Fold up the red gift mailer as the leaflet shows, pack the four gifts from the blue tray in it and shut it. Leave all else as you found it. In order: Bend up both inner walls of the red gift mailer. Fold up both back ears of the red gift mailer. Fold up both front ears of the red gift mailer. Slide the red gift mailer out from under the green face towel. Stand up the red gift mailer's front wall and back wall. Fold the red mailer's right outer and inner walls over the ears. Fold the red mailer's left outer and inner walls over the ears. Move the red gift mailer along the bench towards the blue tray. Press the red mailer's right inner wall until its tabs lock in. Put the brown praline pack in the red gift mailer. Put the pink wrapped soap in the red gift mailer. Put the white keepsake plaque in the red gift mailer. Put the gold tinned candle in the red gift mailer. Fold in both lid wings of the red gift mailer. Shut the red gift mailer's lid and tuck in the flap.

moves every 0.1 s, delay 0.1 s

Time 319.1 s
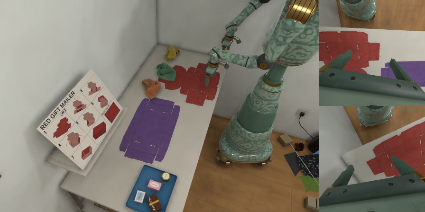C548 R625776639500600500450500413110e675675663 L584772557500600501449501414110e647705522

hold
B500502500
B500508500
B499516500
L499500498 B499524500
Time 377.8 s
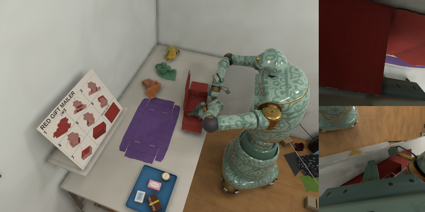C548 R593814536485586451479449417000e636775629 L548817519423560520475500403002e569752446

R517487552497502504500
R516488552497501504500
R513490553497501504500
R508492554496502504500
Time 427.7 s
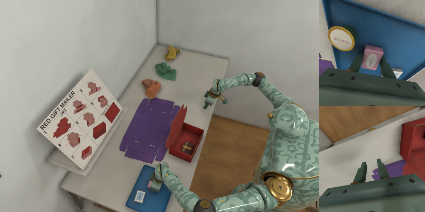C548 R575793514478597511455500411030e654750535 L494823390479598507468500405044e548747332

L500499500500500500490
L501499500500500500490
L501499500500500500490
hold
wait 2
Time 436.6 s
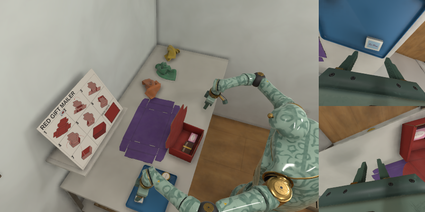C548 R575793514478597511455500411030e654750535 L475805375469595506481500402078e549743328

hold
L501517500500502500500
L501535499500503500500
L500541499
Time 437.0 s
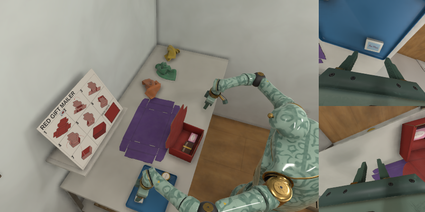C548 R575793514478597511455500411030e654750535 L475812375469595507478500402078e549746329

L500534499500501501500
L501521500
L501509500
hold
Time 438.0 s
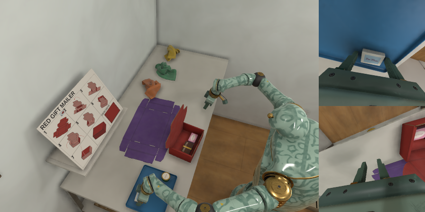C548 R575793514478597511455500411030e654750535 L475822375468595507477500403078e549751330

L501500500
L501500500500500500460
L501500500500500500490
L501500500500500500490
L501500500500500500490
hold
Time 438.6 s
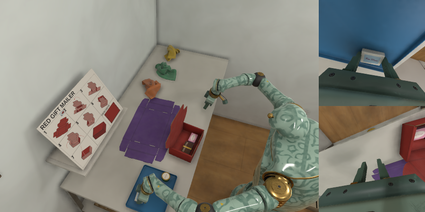C548 R575793514478597511455500411030e654750535 L475822375468595507478500403059e549751330

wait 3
L500478500
L502457502
L512455510500501500500e502477492
L525470518500502500500e502480493
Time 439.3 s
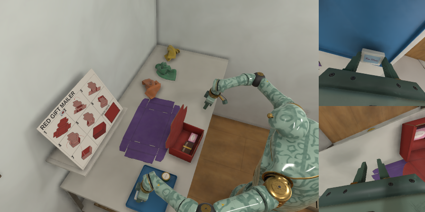C548 R575793513478597511455500410030e654750535 L475814376468595507477499403059e549748328

L535484527500503499500
L541491532500503499500
L545495534500503499500
L546496535501503500500
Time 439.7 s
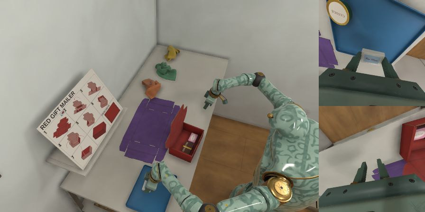C548 R575793514478597511455500411030e654750535 L488806386468595507474499403059e550741326

L544496537501503500500
L542496539500504499500e496490517
L538496541500504499500e494490526
L534496543500504500500e494491530
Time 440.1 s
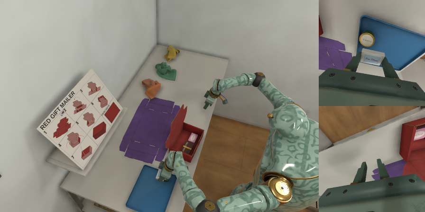C548 R575793513478597511455500411030e654750535 L505805401469595509470499405059e549738330

L530496547501504500500e494494537
L527496549501504500500e496493540
L525496550500503499500
L525496551500503500500
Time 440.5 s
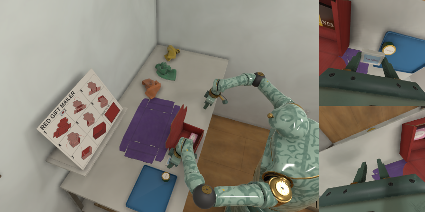C548 R575793514478597511455500411030e654750535 L518804420470595511465499407059e547735344

L524496551501504500500
L524496550501504500500
L523496550501504500500
L522496546501504500500
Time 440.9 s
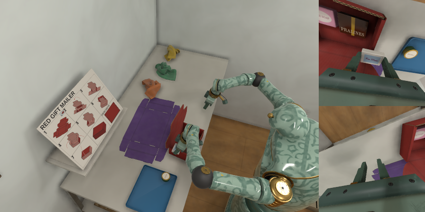C548 R575793514478597511455500411030e654750535 L527802441471595512460499408059e547734364

L514497530
L506498512
hold
hold
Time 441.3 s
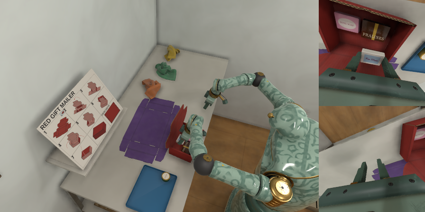C548 R575793514478597511455500411030e654750535 L533801455471595514457500410059e550734376

hold
hold
L497514501
L493529502
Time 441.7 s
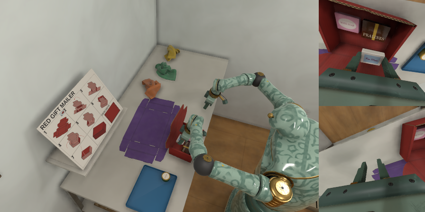C548 R575793514478597511455500411030e654750535 L533802455471595514457500410059e550734376

L491538503
L492536503500500501500
L496532502
L499527501
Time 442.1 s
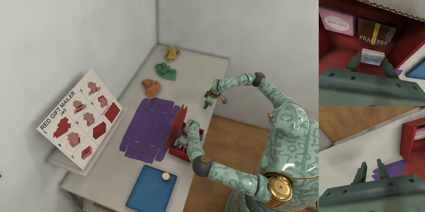C548 R575793514478597511455500411030e654750535 L530815456471595513457500410059e550744379

L500517499
L501508499500500500510
L501502499500500500509
hold
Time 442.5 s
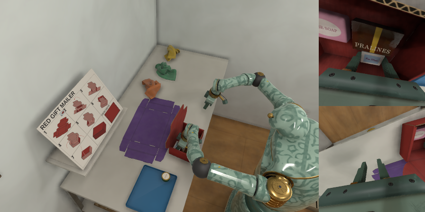C548 R575793514478597511455500411030e654750535 L530823456471595513457500410064e550748380

hold
hold
hold
L503477498
L507454496e497469491
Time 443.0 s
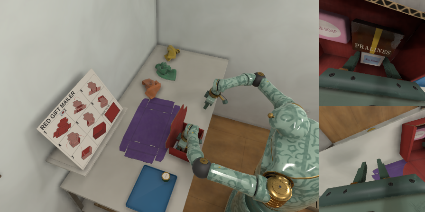C548 R575793514478597511455500411030e654750535 L530823456471595513457500410068e550749380

L508444494500502500500e498462489
L506453491500504500500
L499471485500510500500
L494489478500515500500
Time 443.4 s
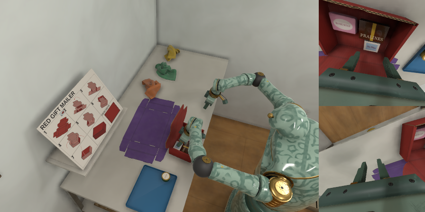C548 R575793514478597511455500411030e654750535 L532803453471595515453500412068e549736375

L490499475500518499500
L489502474499519499500
L489502474500520500500
L489502473500520500500
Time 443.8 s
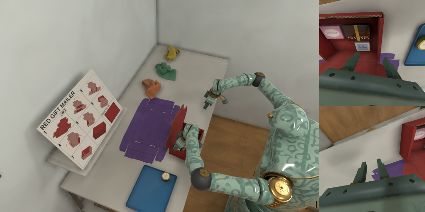C548 R575793514478597511455500410030e654750535 L528802443477595522432500427068e546738361

L489502473500520500500
L489502473500519500500
L490502473500519500500
L490501473500519500500
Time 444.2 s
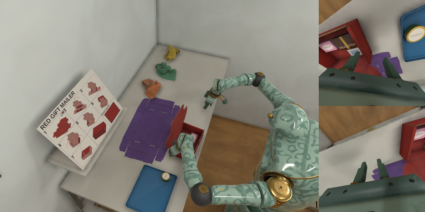C548 R575793514478597511455500410030e654750535 L524803432484595528414500449068e546742347

L490502474500519500500
L490502476500518500500
L490502477499517500500
L491500479499516500500
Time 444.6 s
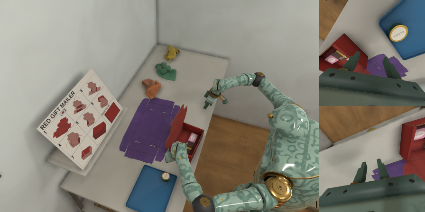C548 R575793514478597511455500411030e654750535 L520804421492595531403500474068e547746336

L491501480500514500500
L491501482500513500500
L491501483500513500500
L491500483500513499500
